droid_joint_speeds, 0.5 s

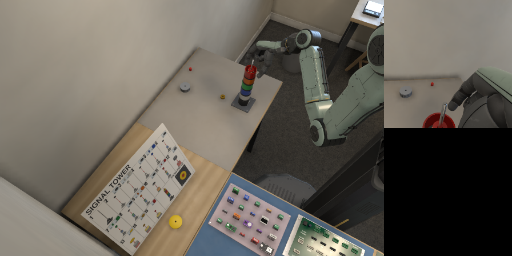R joints 54 -2 121 31 -87 -3, 450 -251 250, 25 35 -90, 82 -57 0, 51, tips 19 8 149, 19 103 150, 8 53 85, -13 50 75. Torso joints 789. Base. Camera 264 647 1178, 25 -46 -85, -88 -47 -1

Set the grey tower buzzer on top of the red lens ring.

[-0.22, 0.07, 0.12, -0.22, 0.00, 0.43, 0.55, 0.000, 0.000, 0.000, 0.000, 0.000, 0.000, 0.000, 0.000, 0.007, 0.000, 0.000, 0.003, 0.000, 0.000, 0.000, 0.000]
